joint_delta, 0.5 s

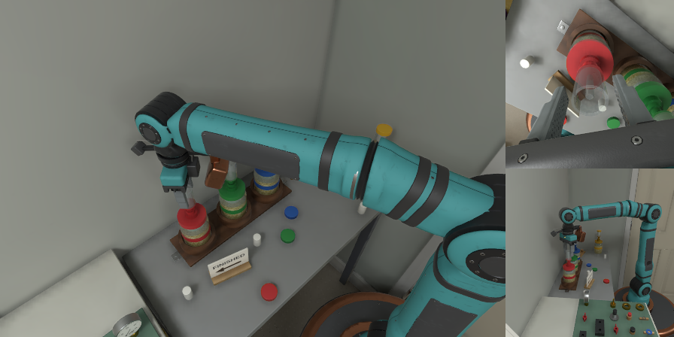R joints -15 0 95 0 85 155, 633 155 1006, 0 0 -100, 64 -77 0, 52. Camera 194 389 1595, 46 -50 -73, -75 -67 -2

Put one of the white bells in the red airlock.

R500500487500514500500
